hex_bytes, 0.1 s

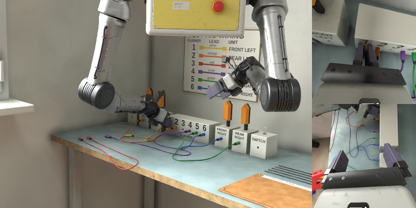R 243 230 1621, -67 61 42, 60 12 79, 94. L 58 398 1839, 59 58 57, 69 1 -72, 10. Base. Camera 456, 0 17 99, 100 -2 0

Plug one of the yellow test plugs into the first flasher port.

8008008008008008000007E68017EA800800800FF3800800800
